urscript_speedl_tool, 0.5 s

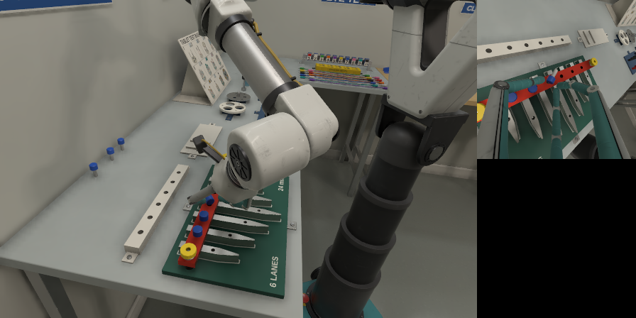R -18 391 465, -21 76 61, 88 -12 45, 20, tips 0 -35 200, 7 3 199, -7 3 199. Base. Camera 473, 4 54 84, 100 -7 0

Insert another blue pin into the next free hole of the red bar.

speedl(in_tool([-0.001, -0.006, 0.045, -0.05, 0.03, 0.06]), a=5)
rq_move(223)
set_thumb([0.000, 0.000, 0.000])
set_index([0.000, 0.000, 0.000])
set_middle([0.000, 0.000, 0.000])
set_base([0.000, 0.000, 0.000])
